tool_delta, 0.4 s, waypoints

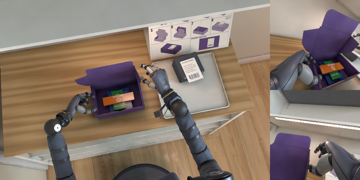R 38 1113 460, -68 46 57, -6 -81 58, 28, tips 16 18 124, 15 78 125, 6 44 74, -10 40 66, -21 39 60. L -186 1234 357, 81 56 16, 18 1 -98, 29, tips 16 -17 124, 14 -77 125, 6 -44 74, -10 -40 66, -21 -39 59. Base. Camera 2115, 1 95 32, 100 -1 0

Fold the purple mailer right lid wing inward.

R493498511522506525503t501498501i500500500m500500499r500500500l500500500 L488500507500499499501t485501498i498498500m500500500r500500500l501500500 B501500500
